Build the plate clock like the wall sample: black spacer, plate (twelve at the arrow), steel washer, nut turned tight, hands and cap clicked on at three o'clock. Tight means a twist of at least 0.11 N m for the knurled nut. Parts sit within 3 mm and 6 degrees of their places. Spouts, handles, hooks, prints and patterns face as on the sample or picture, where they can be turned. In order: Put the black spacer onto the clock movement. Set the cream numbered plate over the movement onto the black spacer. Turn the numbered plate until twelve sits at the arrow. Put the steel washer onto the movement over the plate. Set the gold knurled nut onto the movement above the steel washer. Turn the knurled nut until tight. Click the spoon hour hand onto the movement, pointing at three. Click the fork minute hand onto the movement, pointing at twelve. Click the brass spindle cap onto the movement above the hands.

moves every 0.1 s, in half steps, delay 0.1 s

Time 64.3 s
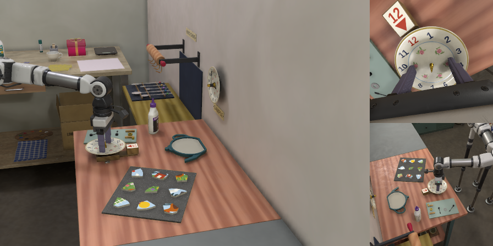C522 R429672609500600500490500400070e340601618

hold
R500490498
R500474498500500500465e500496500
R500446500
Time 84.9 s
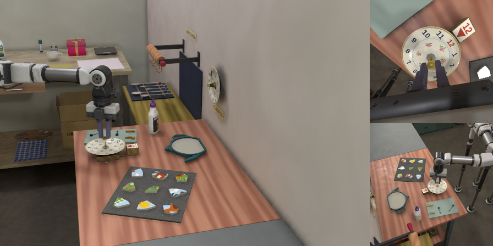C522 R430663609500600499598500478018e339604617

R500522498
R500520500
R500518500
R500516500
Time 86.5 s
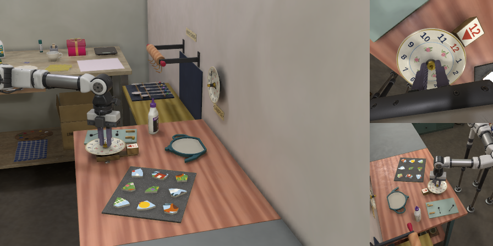C522 R430670609500600500597500477017e339606617

R500504500500586498500
R500504500500602498500
R500504500500610498500e504486502
R500504500500612500500
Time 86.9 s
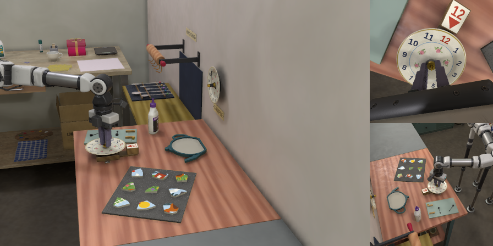C522 R430670609500600500574500433017e339603618

R500504500500614500500
R498504502500614498500
R498504502500614498500
R498504502500612498500
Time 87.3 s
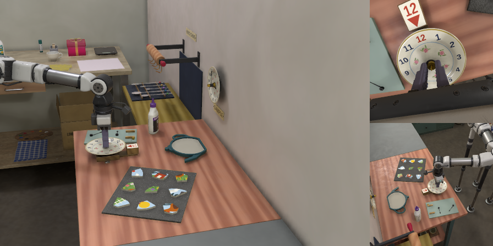C522 R430670608500600500495500400017e340598618

R500504502502612500500e504486502
R500504502500612500500
R500504502500614498500
R500504502500614498500
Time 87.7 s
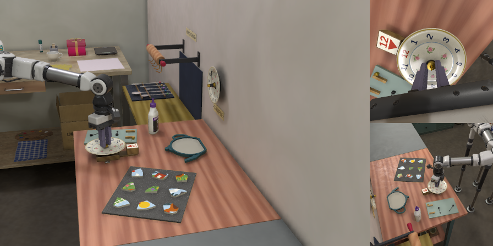C522 R430670608500600499427499432017e341595619

R500504504502614498500
R500504504502612498500
R502504504500612498500e504494500
R502504504500612498500
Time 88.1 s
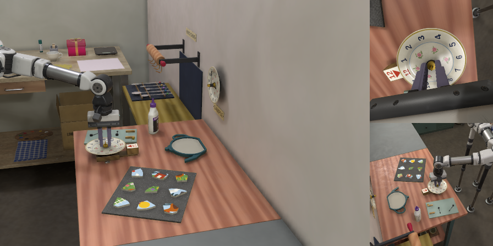C522 R430670608500600500400500494017e341592619

R502504502500614498500
R502504502502614496500
R504504502502614496500
R504504502500610498500
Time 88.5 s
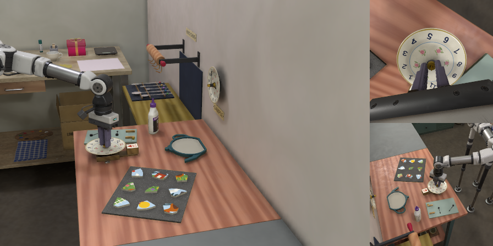C522 R429670608500600500432500573017e342589619

R504504502500596498500
R504504502500578498500
R504504502500546498500
R504504500500520498500
